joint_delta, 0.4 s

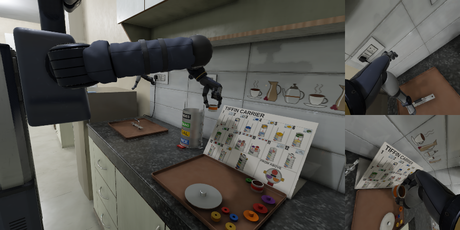R joints 101 27 -101 80 62 -100 76, 633 -227 287, -19 -29 -94, 83 -56 0, 22, tips 15 21 124, 15 72 125, 6 44 63, -11 42 56, -22 42 51. L joints 75 70 -61 107 63 -66 36, 590 355 318, 17 0 -98, -98 3 -17, 96, tips 15 37 106, 21 -130 107, 4 -131 108, -13 -131 105, -30 -124 84. Torso joints 795. Base. Camera -25 -742 426, 61 76 -23, 78 -62 4

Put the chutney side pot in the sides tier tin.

R504341527335508497442485t500509499i501492499r500500500l501499500 L500500500500501500499500t499500499i500500500m500500500r500500500l500500500 B500500500
